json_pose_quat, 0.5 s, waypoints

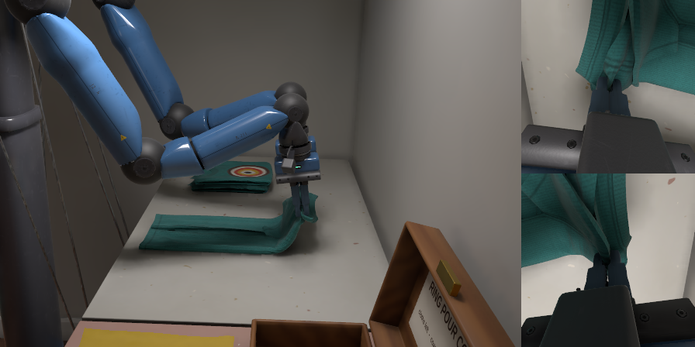R 576 -89 107, 15 0 -99, 99 3 15, 7. L 571 50 107, 14 0 -99, -99 -3 -14, 5. Base. Camera 551 -1244 580, -6 95 -32, 100 7 2
{"right": {"position": [0.576, -0.089, 0.107], "rotation": [0.052, 0.695, 0.715, 0.053], "gripper": 0.007}, "left": {"position": [0.571, 0.050, 0.107], "rotation": [0.049, -0.716, 0.694, -0.052], "gripper": 0.005}, "base": [0.000, 0.000, 0.000]}

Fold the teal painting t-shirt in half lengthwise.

{"right": {"position": [0.511, -0.091, 0.159], "rotation": [0.117, 0.687, 0.706, 0.124], "gripper": 0.008}, "left": {"position": [0.507, 0.048, 0.158], "rotation": [0.123, -0.707, 0.686, -0.119], "gripper": 0.000}}
